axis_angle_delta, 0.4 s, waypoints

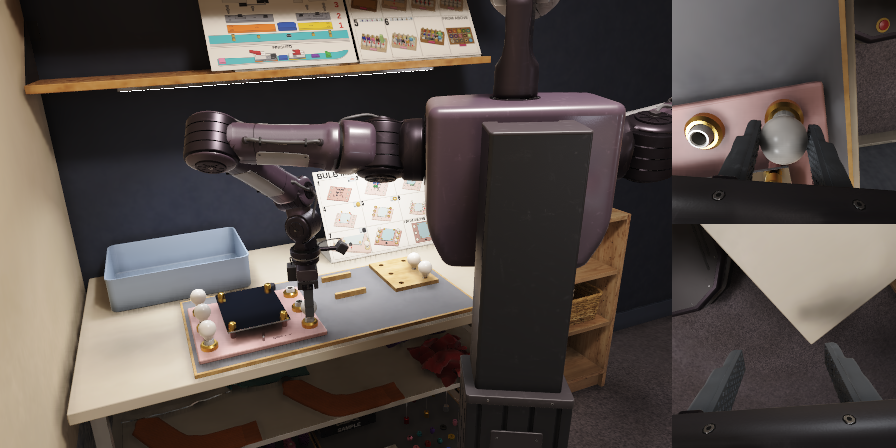R 462 -218 922, 0 0 -100, 99 -14 0, 69. L 217 410 853, 0 0 -100, -97 -23 0, 39. Base. Camera -868 169 1459, 93 14 -34, 14 -99 -4

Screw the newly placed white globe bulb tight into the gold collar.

right position: 0.0 0.0 0.0; rotation: 0.81 0.32 0.50 0.3
left position: 0.1 0.1 0.0; rotation: 0.01 0.00 -1.00 3.4; gripper: 3.6
base: 0.0 0.0 0.0
